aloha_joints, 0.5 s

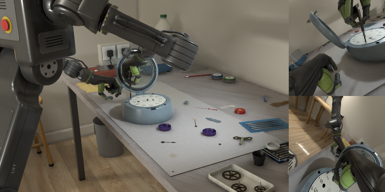R joints 47 48 -68 109 80 -48 -30, 404 -88 125, 3 10 -99, 21 97 11, 0, tips 17 35 107, 19 53 108, 7 45 63, -10 43 56, -22 41 51. L joints 49 40 -97 98 -13 -25 93, 449 45 26, 16 -34 -93, -83 47 -31, 3, tips 17 -34 107, 18 -60 107, 6 -43 74, -10 -40 66, -21 -39 59. Torso joints 472. Base. Camera -638 -989 554, 74 59 -33, 61 -79 -4
[0.858, 0.703, -1.685, 1.717, -0.235, -0.439, 1.617, 0.03, 0.017, -0.034, 0.107, 0.018, -0.060, 0.107, 0.006, -0.043, 0.074, -0.010, -0.040, 0.066, -0.021, -0.039, 0.059, 0.826, 0.845, -1.189, 1.903, 1.396, -0.843, -0.521, 0.00, 0.017, 0.035, 0.107, 0.019, 0.053, 0.108, 0.007, 0.045, 0.063, -0.010, 0.043, 0.056, -0.022, 0.041, 0.051, 0.472, 0.000, 0.000, 0.000]

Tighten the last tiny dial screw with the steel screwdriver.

[0.861, 0.704, -1.687, 1.717, -0.232, -0.439, 1.616, 0.03, 0.017, -0.034, 0.107, 0.018, -0.060, 0.107, 0.006, -0.043, 0.073, -0.010, -0.040, 0.066, -0.021, -0.039, 0.059, 0.401, 0.673, -0.892, 2.200, 0.297, -1.229, 0.648, 0.00, 0.020, 0.048, 0.100, 0.022, 0.040, 0.100, 0.007, 0.045, 0.063, -0.011, 0.043, 0.056, -0.021, 0.041, 0.052, 0.471, 0.000, 0.000, 0.000]
